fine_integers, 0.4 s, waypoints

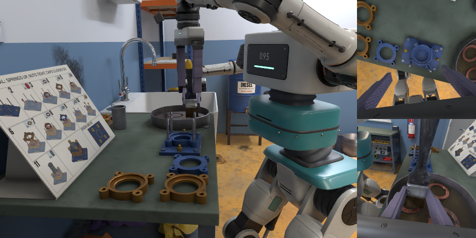R 253 -357 73, 35 84 -42, 91 -40 -5, 50. L 369 -61 203, 0 0 -100, 0 -100 0, 128. Base. Camera 648 726 331, -28 -92 -27, -95 30 -2
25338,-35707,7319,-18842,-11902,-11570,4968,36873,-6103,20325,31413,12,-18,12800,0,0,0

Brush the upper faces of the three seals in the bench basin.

23562,-35354,7119,-18770,-12756,-12288,3974,36805,-6045,20368,31412,6,-12,12800,-39,-6,-2
